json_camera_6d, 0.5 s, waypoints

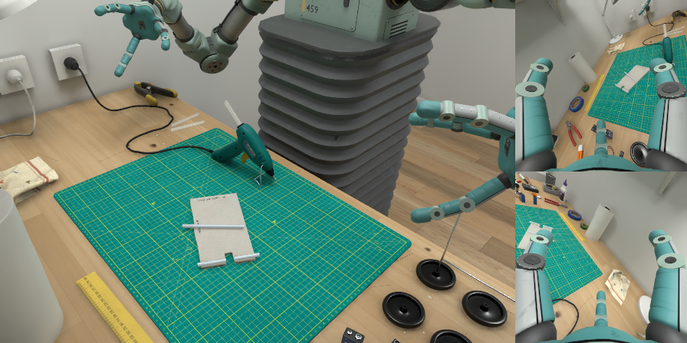R -278 -276 856, -11 72 -68, -99 -7 9, 142, tips 0 -82 147, 71 41 147, -71 41 147. L 202 -28 485, -95 -1 30, 26 -55 80, 142, tips 0 82 147, 71 -41 147, -71 -41 147. Camera 539, 1 -82 -58
{"right": {"position": [-0.278, -0.276, 0.856], "rotation": [-0.019, -0.689, -0.724, -0.993, -0.069, 0.091], "gripper": 0.142, "thumb": [0.000, -0.082, 0.147], "index": [0.071, 0.041, 0.147], "middle": [-0.071, 0.041, 0.147]}, "left": {"position": [0.202, -0.028, 0.485], "rotation": [-0.161, -0.836, -0.524, 0.259, -0.548, 0.795], "gripper": 0.142, "thumb": [0.000, 0.082, 0.147], "index": [0.071, -0.041, 0.147], "middle": [-0.071, -0.041, 0.147]}}

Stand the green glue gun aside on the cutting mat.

{"right": {"position": [-0.253, -0.258, 0.868], "rotation": [0.035, -0.655, -0.755, -0.999, -0.036, -0.014], "gripper": 0.119, "thumb": [0.000, -0.067, 0.147], "index": [0.057, 0.033, 0.147], "middle": [-0.057, 0.033, 0.147]}, "left": {"position": [0.203, -0.028, 0.486], "rotation": [-0.161, -0.836, -0.524, 0.259, -0.548, 0.795], "gripper": 0.142, "thumb": [0.000, 0.082, 0.147], "index": [0.071, -0.041, 0.147], "middle": [-0.071, -0.041, 0.147]}}
